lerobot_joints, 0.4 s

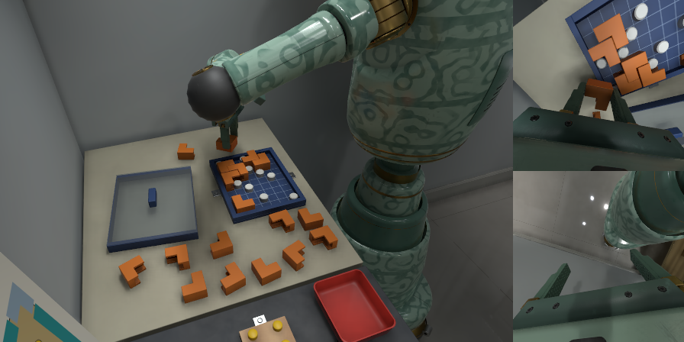R joints -9 58 -45 122 65 -89 79, 131 -282 696, -26 4 -96, 3 100 3, 110. L joints 62 62 -82 116 92 -91 102, 385 285 831, 0 -1 -100, -32 95 -1, 45. Torso joints 334. Base. Camera -202 898 1410, 48 -60 -64, -78 -63 0
{"right_j1.pos": -9.2, "right_j2.pos": 57.9, "right_j3.pos": -44.6, "right_j4.pos": 121.8, "right_j5.pos": 65.0, "right_j6.pos": -89.0, "right_j7.pos": 78.8, "right_grip.pos": 100, "left_j1.pos": 61.6, "left_j2.pos": 61.8, "left_j3.pos": -81.6, "left_j4.pos": 116.1, "left_j5.pos": 91.9, "left_j6.pos": -91.0, "left_j7.pos": 101.8, "left_grip.pos": 41, "t1.pos": 334.3, "forward.pos": 0.0, "left.pos": 0.0, "turn_left.pos": 0.0}

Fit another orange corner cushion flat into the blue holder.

{"right_j1.pos": -9.2, "right_j2.pos": 57.8, "right_j3.pos": -44.7, "right_j4.pos": 121.8, "right_j5.pos": 65.0, "right_j6.pos": -89.0, "right_j7.pos": 78.8, "right_grip.pos": 100, "left_j1.pos": 54.0, "left_j2.pos": 74.1, "left_j3.pos": -83.4, "left_j4.pos": 130.0, "left_j5.pos": 82.5, "left_j6.pos": -84.3, "left_j7.pos": 134.6, "left_grip.pos": 39, "t1.pos": 334.3, "forward.pos": -0.1, "left.pos": 0.0, "turn_left.pos": 0.0}
